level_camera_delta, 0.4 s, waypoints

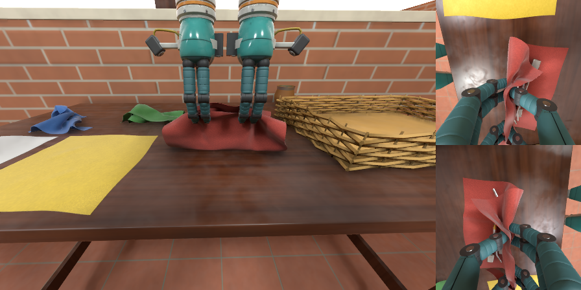R 60 86 284, -1 100 -6, -4 -6 -100, 0, tips 0 -5 143, 12 8 146, -12 8 146. L -33 87 284, 0 100 -6, 4 6 100, 0, tips 0 6 144, 12 -7 146, -12 -6 145. Base. Head 0 29. Camera 177, 0 48 88, 100 0 0

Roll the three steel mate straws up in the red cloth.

R499508472506500499500t500508496i500491496m500492497 L499507473506500500500t500494497i500506497m500505498 B500500500
